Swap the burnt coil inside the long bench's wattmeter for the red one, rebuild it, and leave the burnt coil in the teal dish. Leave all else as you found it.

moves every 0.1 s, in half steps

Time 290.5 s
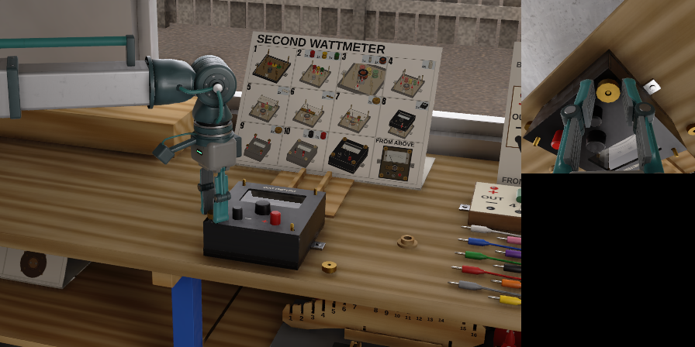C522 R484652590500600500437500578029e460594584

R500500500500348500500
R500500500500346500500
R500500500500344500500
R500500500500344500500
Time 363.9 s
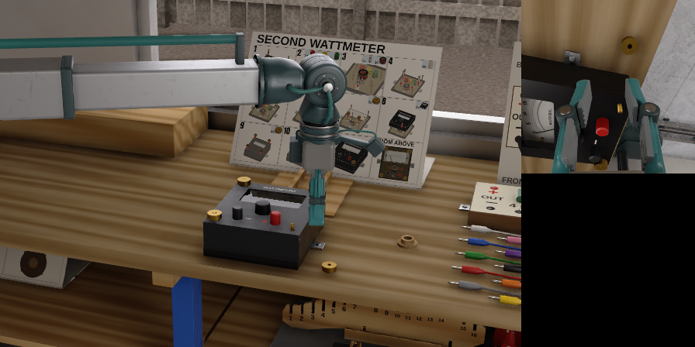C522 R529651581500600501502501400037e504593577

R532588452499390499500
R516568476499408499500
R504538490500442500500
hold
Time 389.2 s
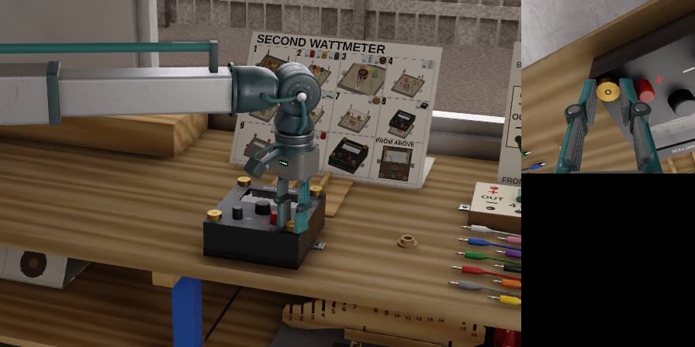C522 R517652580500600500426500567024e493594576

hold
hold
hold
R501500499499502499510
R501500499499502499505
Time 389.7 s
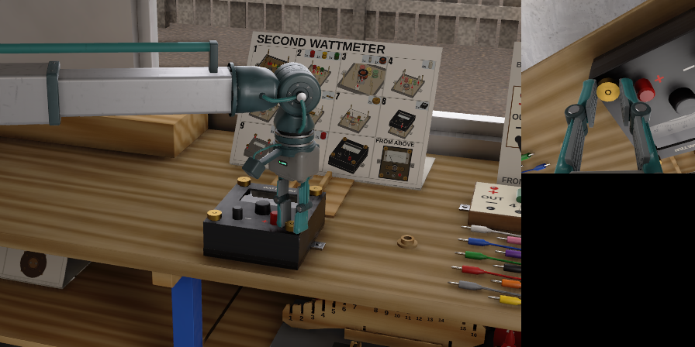C522 R517652580500600501427500568024e493594576

hold
hold
R499494501
R499486501
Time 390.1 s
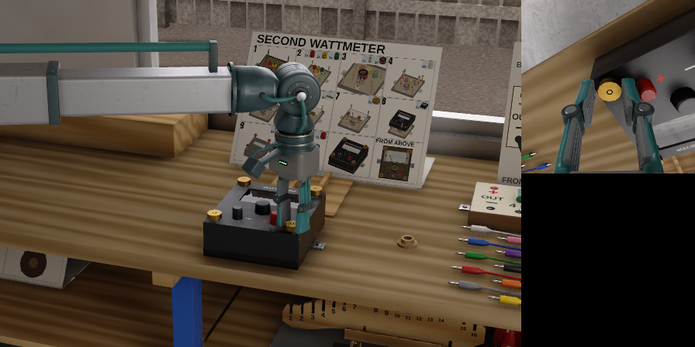C522 R518651580501600500427500569029e493594576

R499476501
R500466500
R497454500500476500500
R491440503500432500500
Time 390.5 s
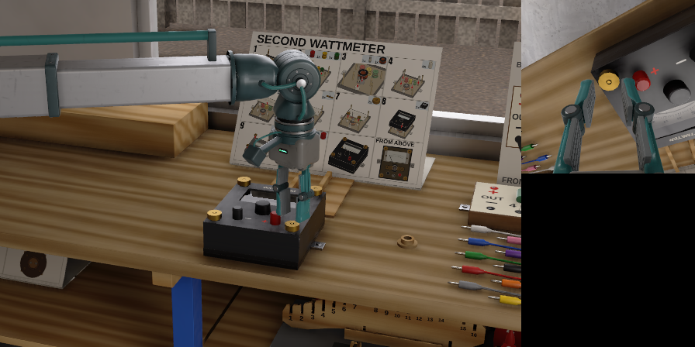C522 R517645580501600500423501564029e493590576

R473432509500392500500
R447428520500368500500
R420432530499362501540
R400446535499360501540
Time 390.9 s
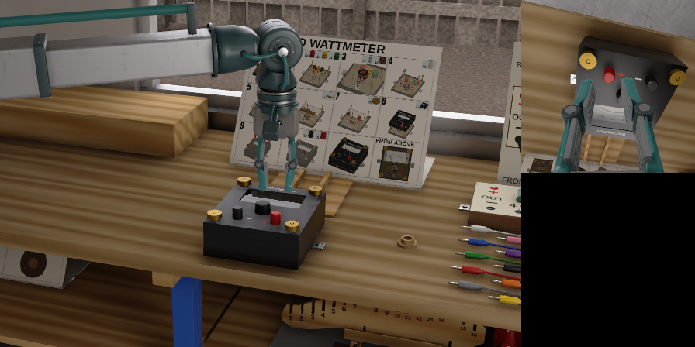C522 R508634583500600500400500497029e486580578

R390462539500358500540
R382476542500358500540
R383486543500358500540
R389492540499358501540
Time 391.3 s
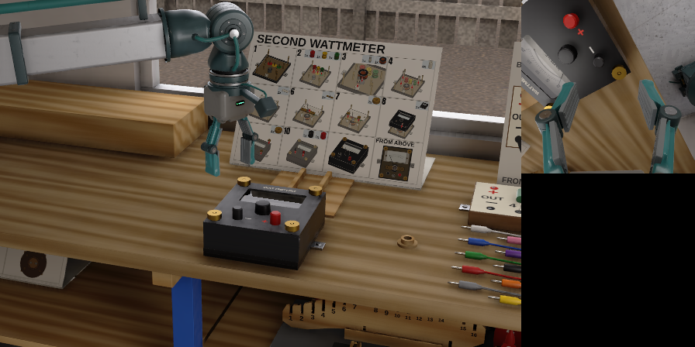C522 R489630590501600500434501425071e467575584

R403496535499358501532
R422500528499358501500
R444500520501384501500
R470500512501426501500
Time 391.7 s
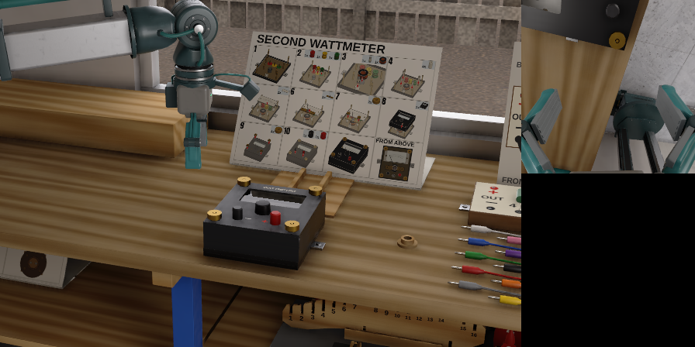C522 R477629595501600500497500400096e453575588

hold
hold
hold
hold
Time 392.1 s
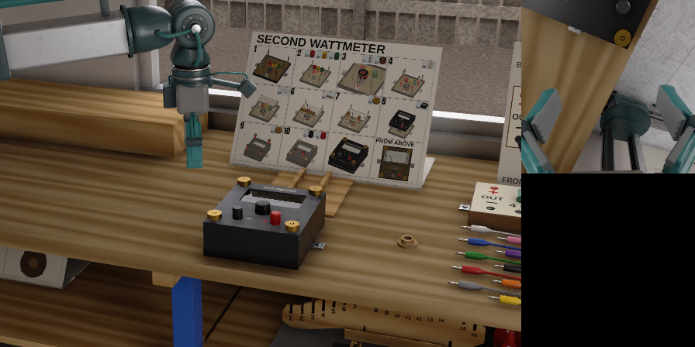C522 R476629595500600500512500401096e452575588

hold
hold
hold
hold
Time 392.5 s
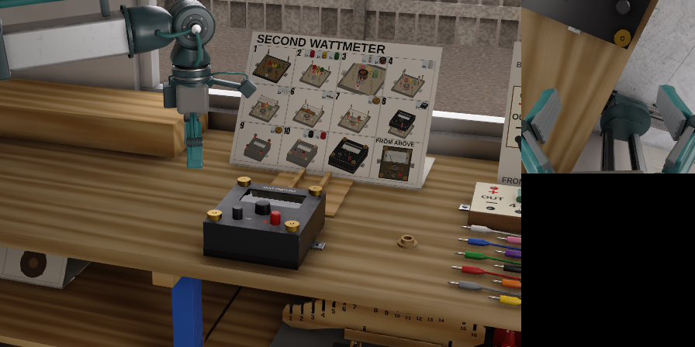C522 R476629595500600500511500401096e452575588

hold
hold
hold
hold
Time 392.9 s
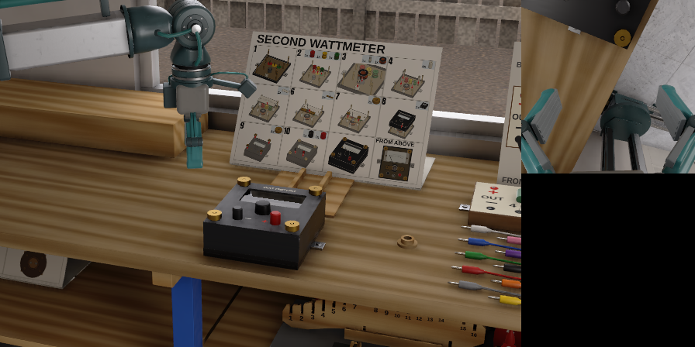C522 R476629595500600500511500401096e452575588

done
